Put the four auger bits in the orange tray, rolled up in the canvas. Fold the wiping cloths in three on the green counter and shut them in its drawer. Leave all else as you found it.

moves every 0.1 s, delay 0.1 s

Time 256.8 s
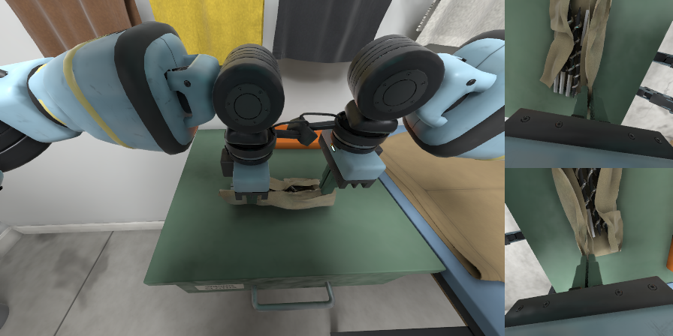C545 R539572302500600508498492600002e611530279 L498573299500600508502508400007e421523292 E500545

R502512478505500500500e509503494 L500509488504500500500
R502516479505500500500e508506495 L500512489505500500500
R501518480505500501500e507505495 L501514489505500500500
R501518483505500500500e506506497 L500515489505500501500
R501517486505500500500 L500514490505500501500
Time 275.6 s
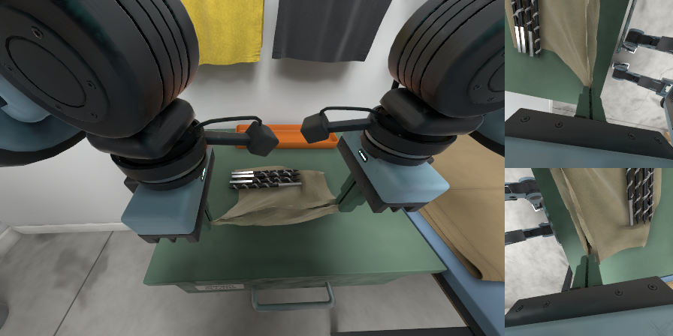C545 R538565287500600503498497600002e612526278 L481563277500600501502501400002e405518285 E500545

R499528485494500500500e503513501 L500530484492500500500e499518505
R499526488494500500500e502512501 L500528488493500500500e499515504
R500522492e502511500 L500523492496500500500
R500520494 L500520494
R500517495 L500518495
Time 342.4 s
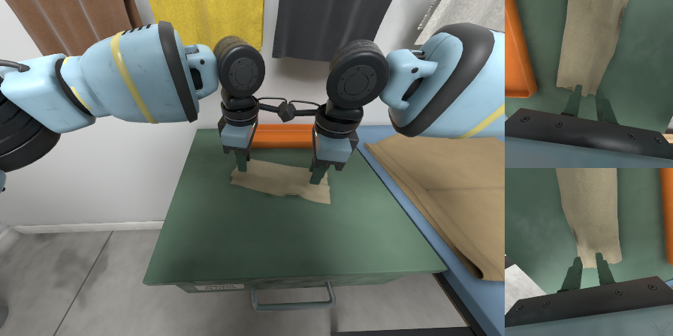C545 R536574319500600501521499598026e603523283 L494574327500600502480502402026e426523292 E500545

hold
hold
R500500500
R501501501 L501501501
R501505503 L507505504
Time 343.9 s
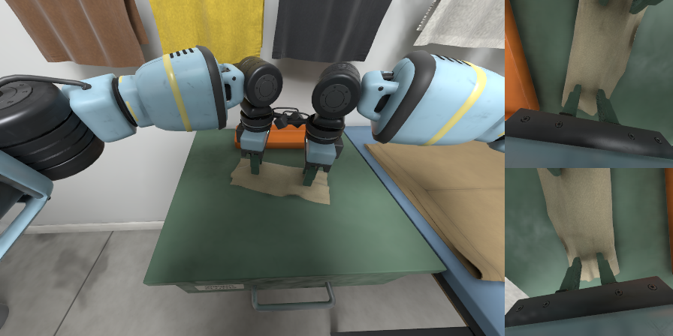C545 R536582322500600500522500598029e601528285 L501582331500600500478500402029e433529294 E500545

hold
R500501500 L500501500
R500502500 L500503500
R500503500 L500503500
R500503500 L500503500
R500503500 L500503500
R500503500 L500503500
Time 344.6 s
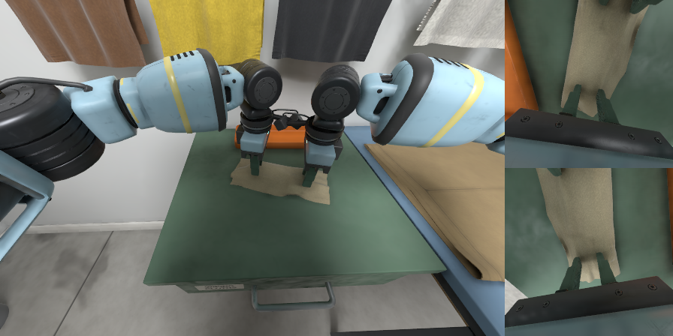C545 R536583322500600500522500598029e601528285 L501583331500600500478500402029e433529294 E500545

hold
hold
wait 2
R500502500 L500501500
L500503500
L500504500
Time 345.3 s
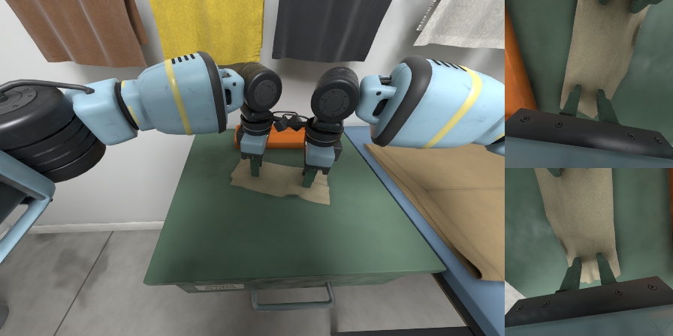C545 R536583322500600501522499598029e602529285 L501584331500600500478500402029e433530294 E500545

L500503501
R500503500 L500503501
hold
L500503500
hold
hold
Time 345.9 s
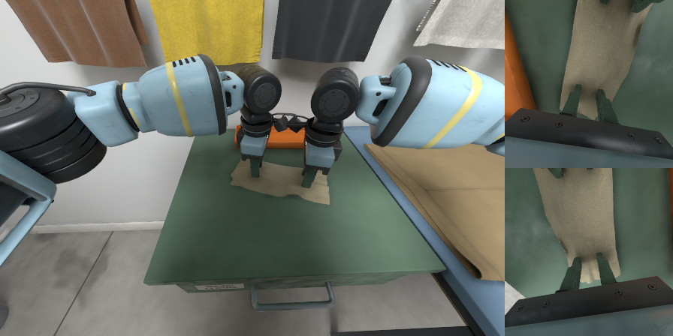C545 R536584322500600501522499598029e602529285 L501585331501600500478500402029e433530294 E500545

R500502500499500500496 L500503500500500501495
hold
hold
R500503500
R500503500499500500495 L500502500499500500496
hold
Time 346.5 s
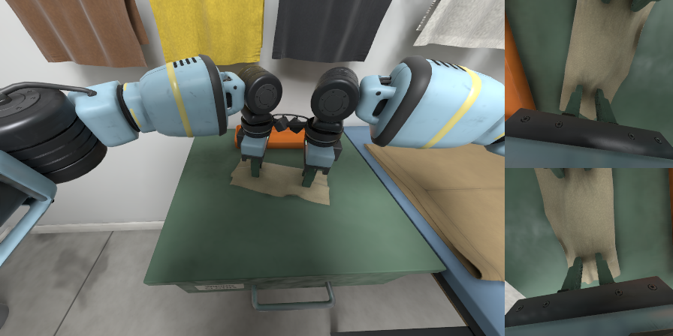C545 R536583322500600501522499598025e601529285 L501585331500600500478500402024e433530294 E500545

R500502500 L500503501
hold
R500503500500500500496 L500503500500500500495
hold
hold
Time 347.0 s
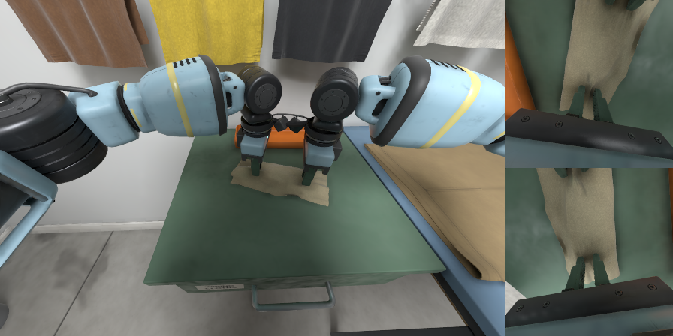C545 R535584322500600501522499598016e601529285 L501585331500600500478500402016e433531294 E500545

hold
R500502500499500500496 L500503501500499500495
hold
R500503500 L500504501
L500503500
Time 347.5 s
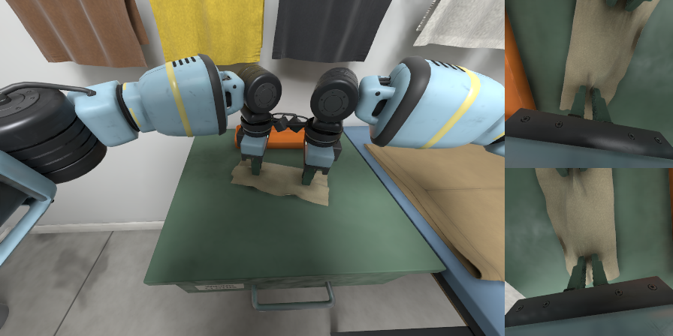C545 R535584322500600501522499598012e601529285 L501585331500600500478500402013e433530294 E500545

R500502500499500500497 L500503500500500500496
R501502501499500500497 L500504501500500500504
R500501501 L500504500500500500509
R500502500
R500500501 L500500501
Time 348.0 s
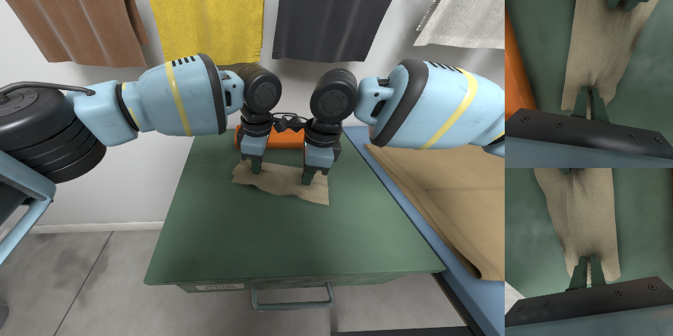C545 R536584322500600500522500598008e601529285 L501584331501600501478501402008e433530294 E500545

hold
L500501500
hold
hold
R500500500500500500505 L500500500500500500505
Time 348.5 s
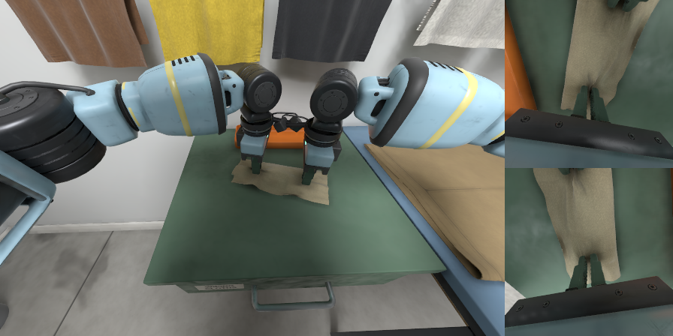C545 R536584322500600500522500598008e601529285 L501584331501600501478501402008e433530294 E500545

R500497500 L500498500
R501494500500500500505 L500495500500500500505
R501493500 L499493501
R502493499500500500506 L498493501499500501506
R505494498 L494493502
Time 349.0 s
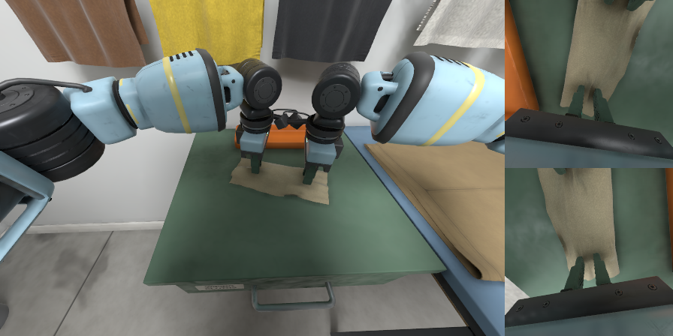C545 R536582322500600500522500598024e601529285 L501582331500600500478500402024e433529294 E500545

R510494498500500500506 L490493504500501500506
R514495498 L485494505
R516496497 L483496506
R516500497 L484499506
R515503497 L486503505
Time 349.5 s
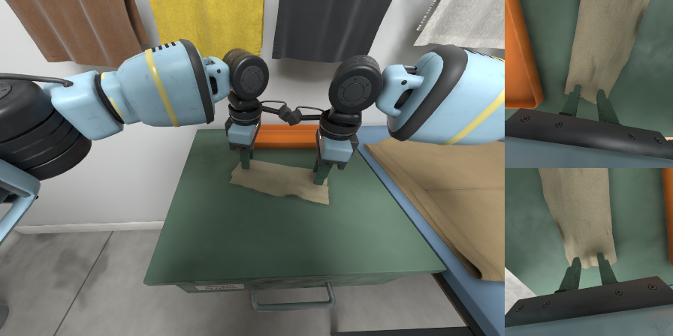C545 R543579321500600500522500598030e607528281 L493579334500600500478500403030e428528294 E500545

R513506498 L488506504
R510507498 L490507503
R505508499500500500500 L494507502
R501508500 L498507501
R500507500e500500500 L500507500e500500500
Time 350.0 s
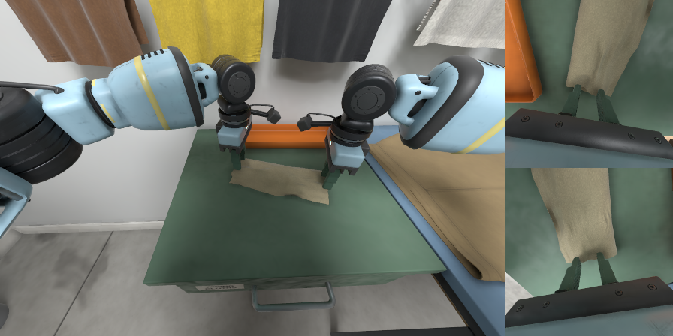C545 R547583320500600500522500598030e611530279 L489583335500600500477500403030e424531293 E500545

R500507500e500500500 L500508500
R500507500e502502499 L499508500
R500509500e501504500 L500509500
hold
R499503500 L500502500
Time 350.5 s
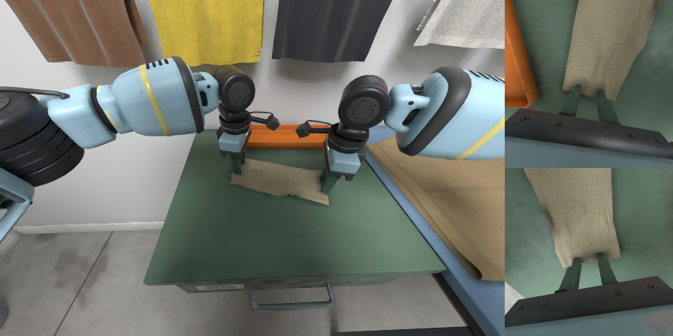C545 R547586320500600500522500598030e611531279 L489587335500600500478500403030e424532293 E500545

hold
R500500500
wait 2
R500501500 L500501500
R500503500 L500503500
R500504500 L500504500
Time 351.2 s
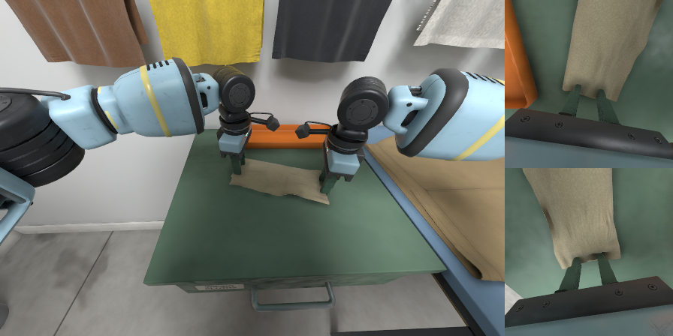C545 R547587320500600500522500598030e611531279 L489587335500600500478500403030e424532294 E500545

R500503500 L500504500
R500503500 L500503500
L500503500
L500504500
R500502500
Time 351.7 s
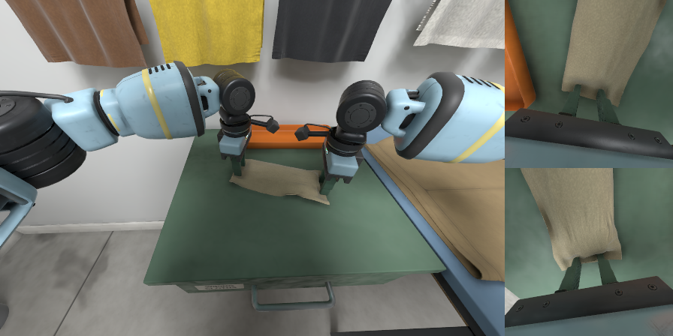C545 R547588320500600500522500598030e611532280 L489588335500600500478500403030e424533294 E500545

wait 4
R500503501
hold
R500503500 L499504501
R500504500
hold
hold
R500504500500500500495 L500505500500499500496
hold
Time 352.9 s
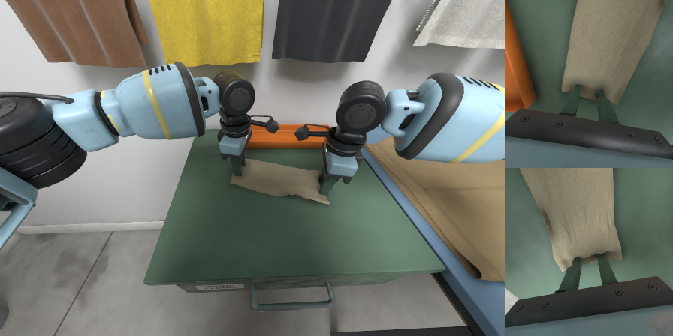C545 R547588320500600500522500598030e611532280 L489588335500600500477500403030e424533294 E500545

L499504501
hold
R500504501500500500496 L499505501500500500496
hold
hold
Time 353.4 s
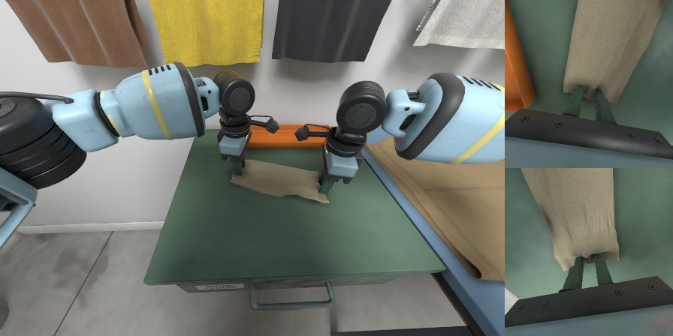C545 R547588320500600501522500598022e611532280 L489588335500600500478500402022e424533294 E500545

L500504501
R501504501499500500496 L500504501500501501496
hold
L499505501500500500500
R500504500500500499500
R500504500500500499496 L499505501500500500496
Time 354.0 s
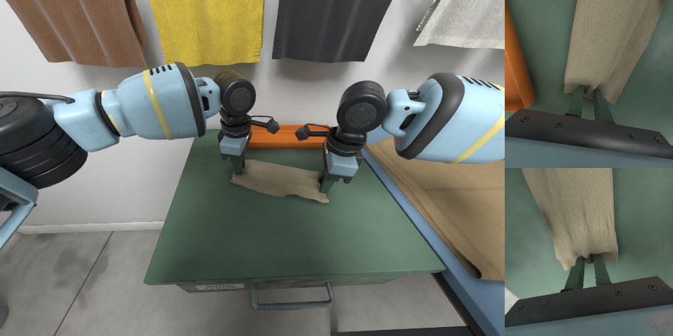C545 R547588320499600500522500598018e611532280 L489588335500600500478500403019e424533294 E500545

hold
R501504501
hold
R501504501500500500496 L499504501500500500495
hold
hold
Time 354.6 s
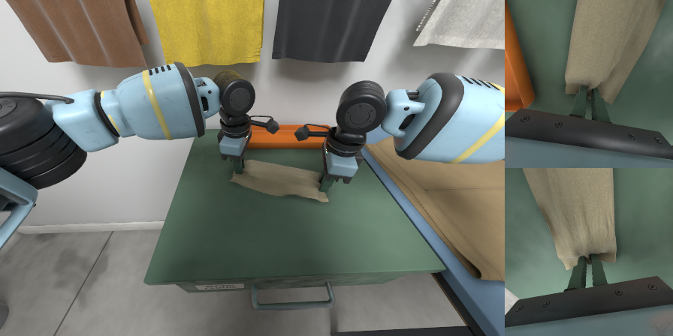C545 R547588320500600500522500598011e611532280 L489588335500600500478500402011e424533294 E500545

L500505501
R501505500500500499497 L500505501500500501497
L499505501500500501506
R501504501499500500500
hold
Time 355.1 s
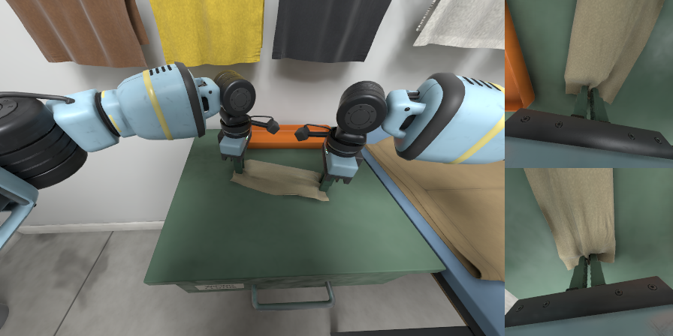C545 R547588320500600501522499598008e611532280 L489588335500600500478500402007e424533294 E500545

R501505500499500500497 L499504501500500500497
hold
R501504500500500499503 L499505502
L499505501500500500504
L499505501500500500495
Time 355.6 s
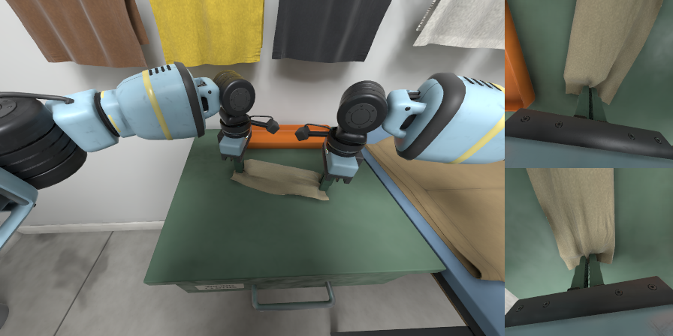C545 R547588320499600501522499598004e611532280 L489588335500600500478500403004e424533294 E500545

hold
R501505500
hold
hold
R501504500
hold
hold
hold
R501505500
hold
hold
hold
R501504500
hold
hold
hold
R501505500 L499504501
hold
L499505501
hold
R501504500
hold
hold
R501505500
hold
hold
hold
R501504500
hold
hold
hold
R501505500
hold
hold
hold
R501504500
hold
hold
R501505500
hold
hold
hold
R501504500
hold
hold
R501505500
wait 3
R501504500
hold
hold
R501505500
hold
hold
R501503501 L499503501
R501502501499501499500 L499501502500499501500
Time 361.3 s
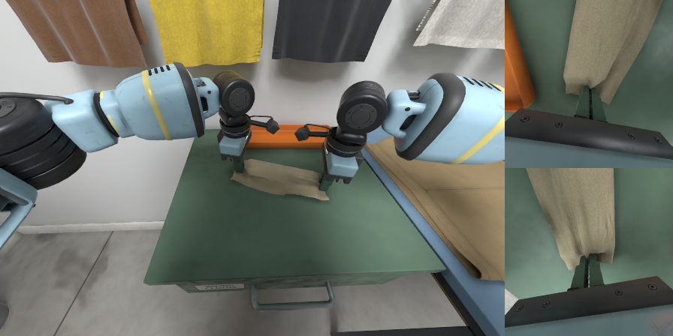C545 R547588320500600501522499598004e611532280 L489588335501600500478500403002e424533294 E500545

R501500501 L499500502
R501498501499500499500 L500498501500500501500
R500497501 L500496501
R499496501 L500495500
R499494500500500500495 L501494500
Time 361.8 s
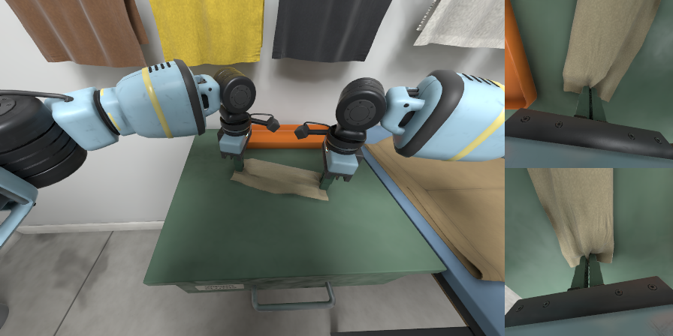C545 R547587320500600499522501598004e610532280 L489587335499600500478500402002e424532294 E500545

R500493500 L501493500
R500493500 L501493500
R499493500 L501494500
R499493500 L502493500
R499492501 L502492500
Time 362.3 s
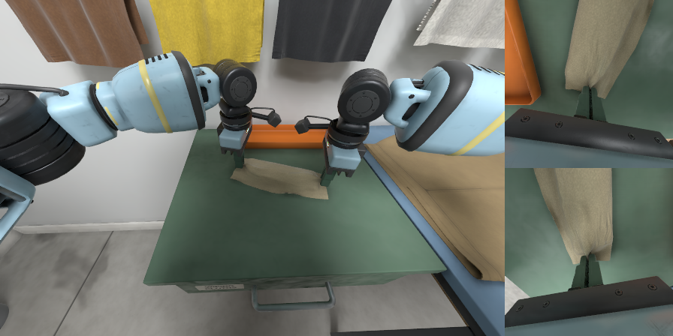C545 R547583320500600499522501598003e610531280 L489583335500600500478500402002e425531293 E500545

R499491501 L501491500
R499490501 L501491501
R500492501 L501492501
R500494501 L501494500
hold
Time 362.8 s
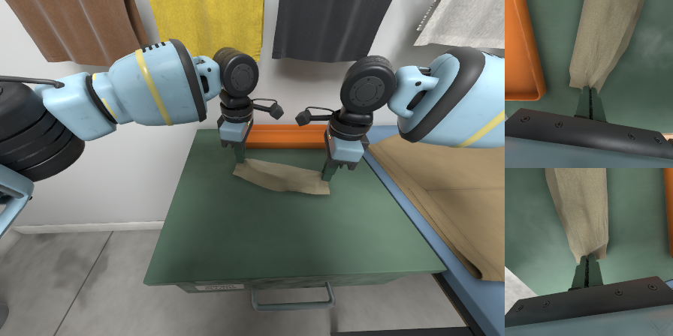C545 R546579321500600499522501597003e609529280 L490579335500600500478500402002e426529293 E500545

hold
hold
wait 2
R500497500501500500500 L500495500500499500500
R500495501 L500490501501499500500
R501494502502499500500 L501488501
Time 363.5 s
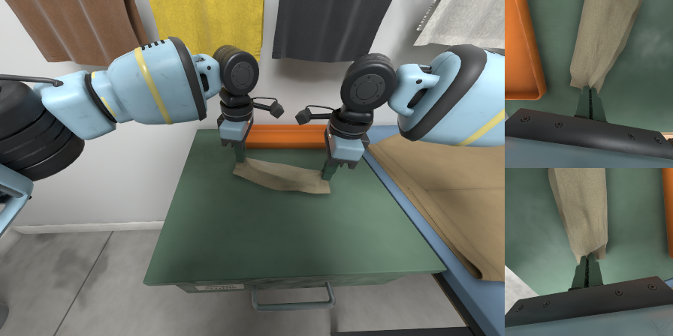C545 R546578321500600500522500598003e609528280 L490577335500600500479500402002e426528293 E500545

R501495503502499500500 L501488501502499499500
R501494504502499500500 L501488501
R501494504502499499500 L500489501502499499500e499491499
R502494505503498499500e500495499 L501490502503499500500
R502494507504498499500e501494498 L501490502504498500500
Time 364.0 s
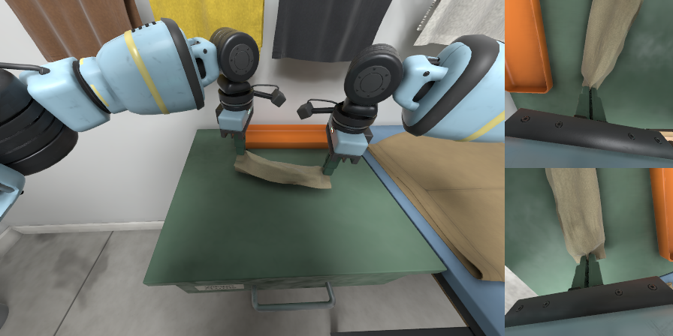C545 R547575323501600503520496598003e609526280 L490571336501600504480504402002e426523292 E500545

R502493510505497500500e501494498 L502491503504497499500
R502494511505497500500 L501493505504497499500
R503493514505497499500 L501492506505497499500
R503493515505497499500 L502492506505497499500
R503492516505497499500 L502492506505497499500
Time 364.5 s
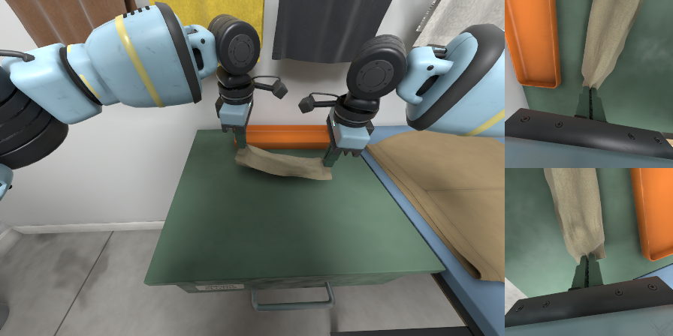C545 R548573329502599512515488598003e609525280 L491568339501599512485512402002e426521292 E500545

R503493516505498500500 L502493506505497499500
R502495511503499500500 L501495504
hold
hold
hold
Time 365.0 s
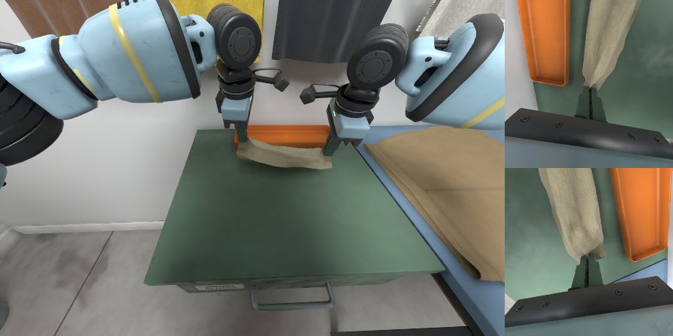C545 R549570334502598517512483598003e608525280 L492565341502599517488517402002e426520292 E500545

hold
hold
hold
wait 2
R502496511503498500500 L502496507503498500500
R503492521507497500500 L503492514507497499500
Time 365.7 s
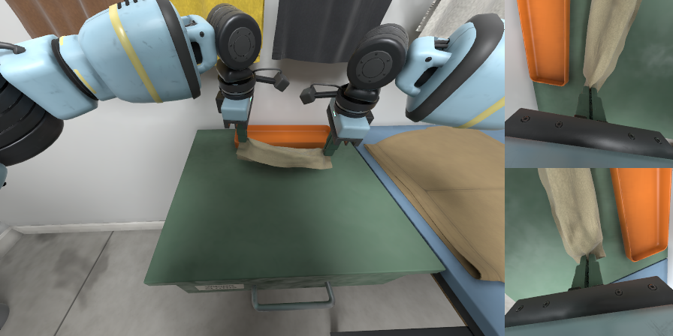C545 R549570334502598517512483598003e608525280 L492565341502599517488517402002e426520292 E500545

R503492525508497500500 L503491517508497499500
R503493525508497499500 L502493517508497499500
R502494525508496499500 L503494516508497499500
R502496524508496500500e498499501 L503496516508497499500
R502498523507497500500e497500502 L502497517507497499500
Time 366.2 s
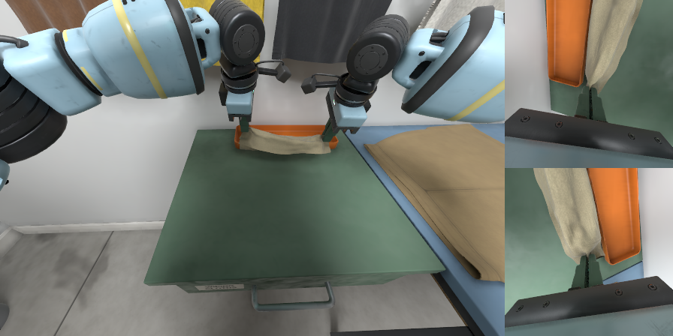C545 R551567347502595530506470595003e607525281 L493562349502596530494530405002e428519292 E500545

R502498523506498500500e494500504 L502499518506498499500
R501499524505498500500e494502504 L502499518505498500500
R501499524506497500500e494501504 L502499518505497500500
R501500522506497500500 L502499517505497500500
R501499521505498500500 L501500517505498500500
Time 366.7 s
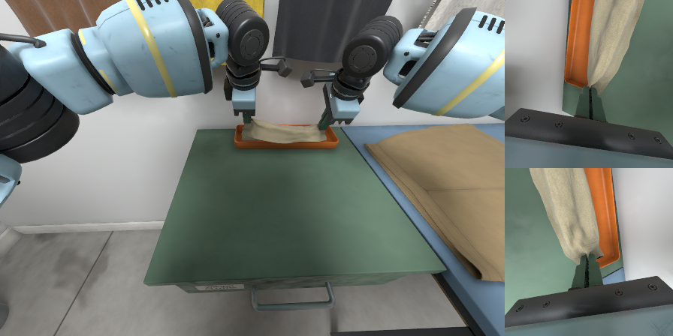C545 R552566360501592540501460592003e603525283 L494561359500592539499539408002e432519292 E500545

R500499519505498501500 L501499516505498500500
R500500517505498501500 L500500514505498500500
R501501514 L501501511
R500501512 L501501510502499499500
R499502511 L501503510
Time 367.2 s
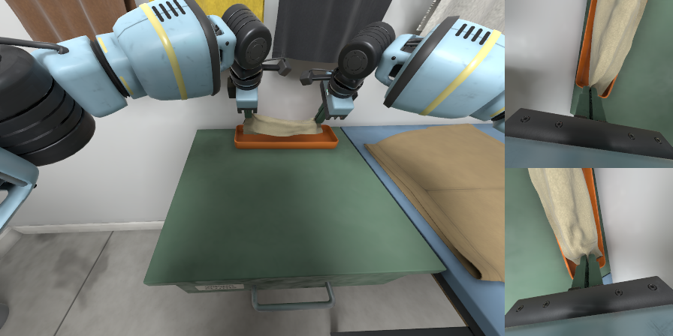C545 R553566370499588547498453588003e601527285 L495561367499589546502546411002e436521292 E500545

R499504509 L500504509500500500500
R500505508 L500505507
R500505506 L501505506
R500503503 L500503504
hold
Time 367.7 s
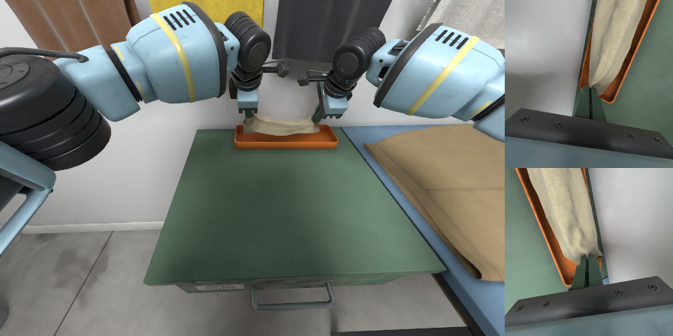C545 R553569375499588547498453588003e597529287 L495564371499589547502547412002e440523293 E500545

R500499500
hold
hold
hold
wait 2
R500504501 L501505501
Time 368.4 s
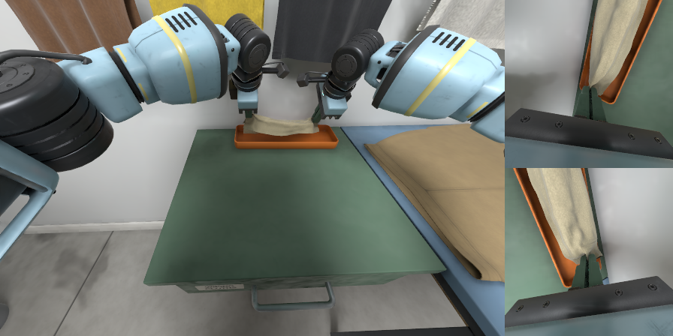C545 R553569375499588547498453588003e597529287 L495564372499588547502547412002e440523293 E500545

R500509502 L501510503
R500512502 L501512503501500500500
R500510502 L500509502e499502501
R500508501 L500508501e499500500
R500507500 L500507500
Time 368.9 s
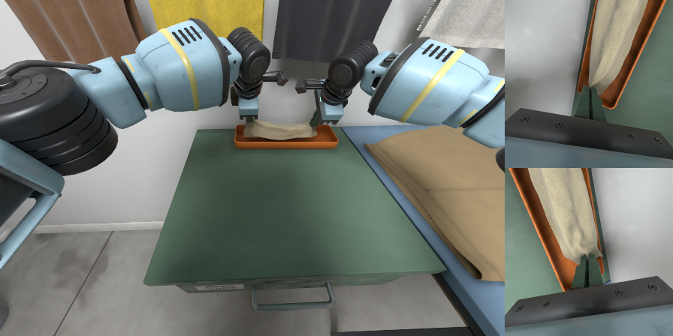C545 R553574376499588547498453588003e597531288 L495569373499588547502547412002e440525293 E500545

R501507500 L501506500
R501506500 L500506500
R500506500e501499499 L500506499
R500506499 L500506498
R500506498 L499506498
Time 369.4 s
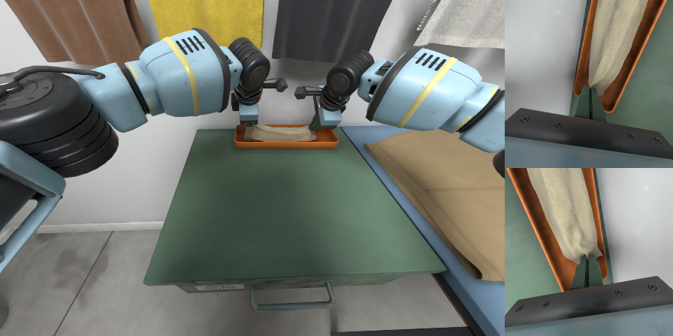C545 R553578376499588547498453588003e597532288 L495573372499588547502547412002e440527294 E500545

R501508497 L499508497
R501507496 L499508495
R502505496 L499507494
R502504496 L499506494
R501504496 L499505495
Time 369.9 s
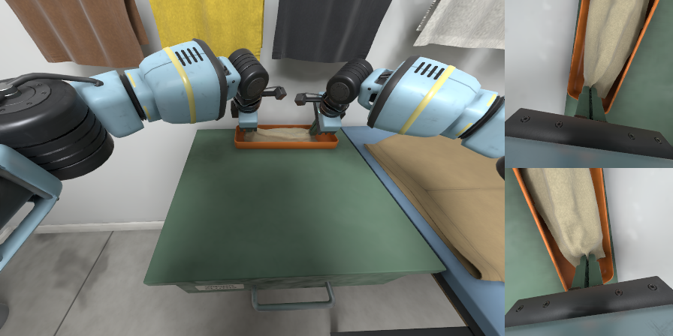C545 R554581374499588547498453588003e599534287 L495577370499588547502547412002e437528294 E500545

R501504496 L499504496
R500503497 L499503496
R500502497 L499503496
R500502497 L499503496
hold
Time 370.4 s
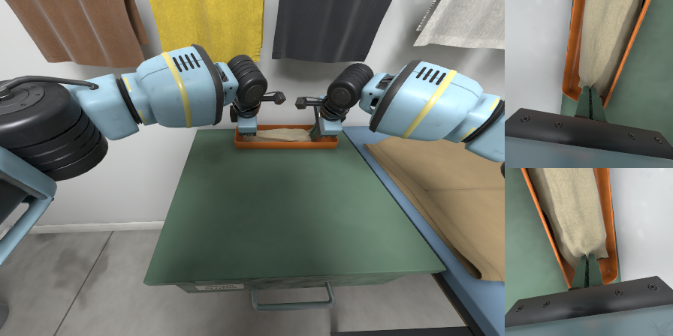C545 R554583372499588547498453588003e600534286 L494579368499588547502547412002e435529294 E500545

L500500499
hold
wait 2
R500500500500500500510 L500500500500500499510
R500500500500500500507 L500500500500500499508
hold
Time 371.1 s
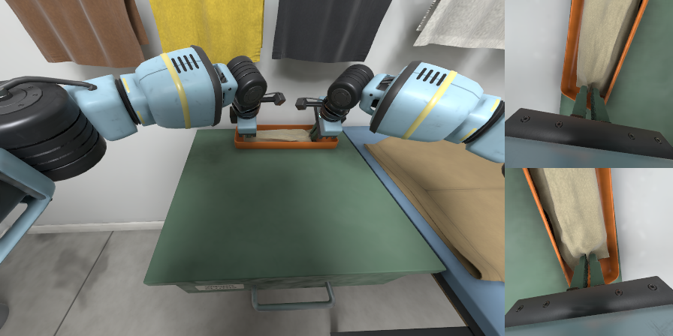C545 R554583372499588547498453588010e601535286 L494579368500588547502547412010e434529294 E500545

R500500500500500500505 L500500500500500500504
hold
R501499500
R502497499 L499497499499500500500
R503493497 L498494497
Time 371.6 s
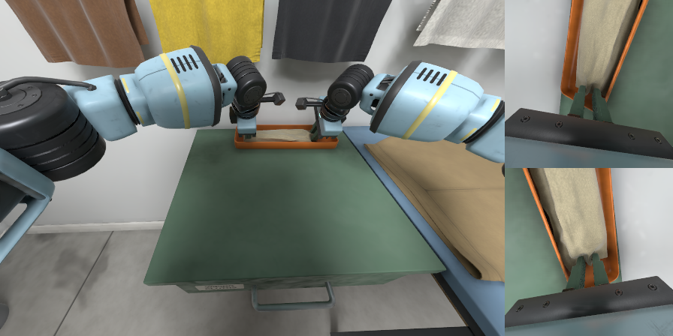C545 R554583372499588547498453588015e601535286 L494579368500588547502547412014e434529294 E500545

R504490495 L497490496
R505487494 L496489494501500500500
R505487493503500500500 L495488493503500501500
R505487491506500500500 L495489492506500501500
R507487490507500500500 L496490490507500500500
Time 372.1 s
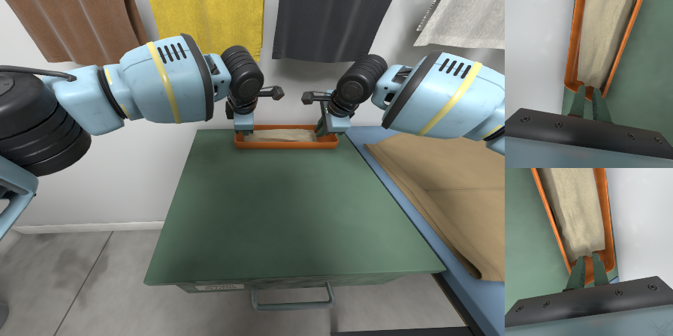C545 R556577369499587550498450587015e604532284 L492574365499587549502549413014e430526293 E500545

R507486489507500500500 L496490489507500500500
R507485487507500500500 L495489488507500500500e486489496
R507485486507500500500 L494489486507500500500e485488495
R507484484507500500500e519495484 L494488484507500500500
R507485484506500500500e517495484 L494490485506500500500
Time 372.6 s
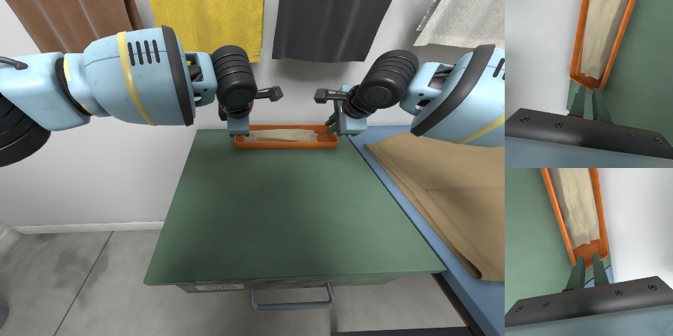C545 R560569362499580561498439580015e614530277 L490568358499579561502561421014e422521291 E500545

R505490490504500500500e511495490 L496493491
L499497497501500500500
R500502500
hold
hold
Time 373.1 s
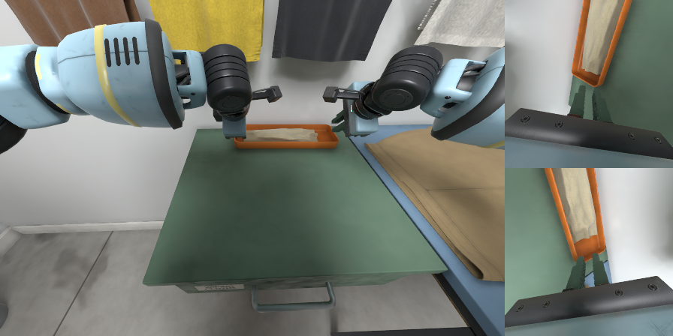C545 R561566358499577564498436577015e619528272 L488565354499577564502564423014e418518289 E500545

B493500500
B482499501
B468498501
B457497502
B447497502
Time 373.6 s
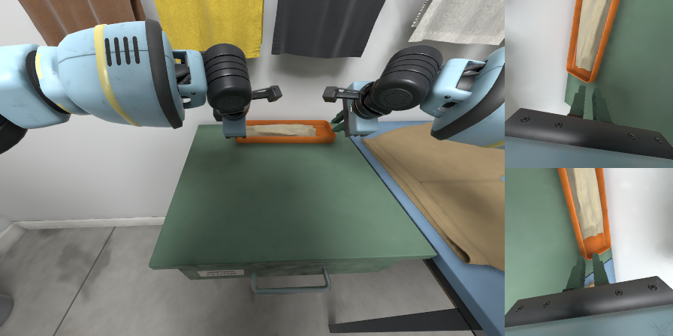C545 R561566358499577564498436577015e618528275 L488565355499577564502564423014e418518291 E500545

B441496503
B437496502
B436496502
B438497502
R500500501 B443497503
